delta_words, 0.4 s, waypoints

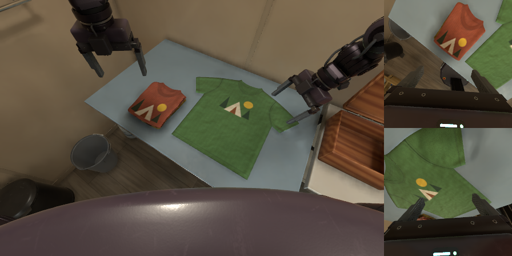R 324 432 340, -42 91 0, 21 9 -97, 110. L -195 287 350, 0 100 0, 100 0 5, 110. Base. Camera 1357, 0 86 50, 100 0 0

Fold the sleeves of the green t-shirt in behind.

R left 6 up 5 away 13 tipaway 5 ccw 19 tipright 8 L right 0 tipaway 0 B500500500
